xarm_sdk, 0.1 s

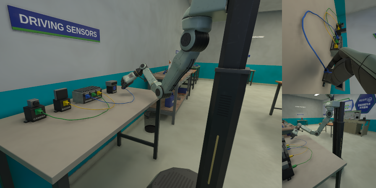R 721 -129 69, 66 -8 -74, 11 99 0, 2, tips 20 41 148, 22 70 150, 8 54 76, -13 51 67. Base. Camera -163 783 351, 58 -77 -26, -80 -60 3
arm.set_servo_cartesian([720.8, -128.5, 69.3, -179.8, 42.0, 173.5])
arm.set_gripper_position(17)
arm.move_thumb(20.4, 40.6, 148.0)
arm.move_index(22.1, 70.1, 150.3)
arm.move_middle(7.8, 53.9, 75.9)
arm.move_ring(-13.3, 51.3, 67.2)
base.move(0.0, 0.0, 0.0)

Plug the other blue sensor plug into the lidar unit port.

arm.set_servo_cartesian([738.9, -114.0, 65.2, -180.4, 41.7, 181.2])
arm.set_gripper_position(0)
arm.move_thumb(24.6, 63.8, 139.9)
arm.move_index(25.8, 46.2, 140.3)
arm.move_middle(7.8, 53.6, 76.4)
arm.move_ring(-13.3, 51.1, 67.0)
base.move(0.1, 0.0, 0.0)
